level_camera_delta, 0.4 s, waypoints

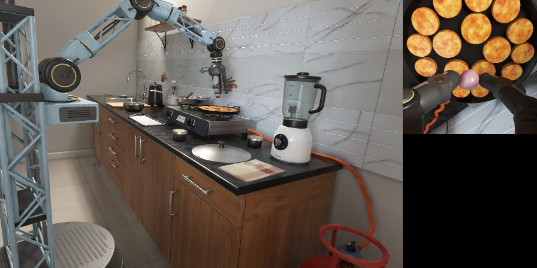R 108 97 1510, 14 99 -1, 27 -3 96, 24, tips 0 -25 176, 30 110 169, 0 22 178, -30 108 169. Base. Camera 1157, 2 23 97, 100 -7 0

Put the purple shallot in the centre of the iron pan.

R505547505501500498485t500504499i500506495m500493498r500500500 B500500500
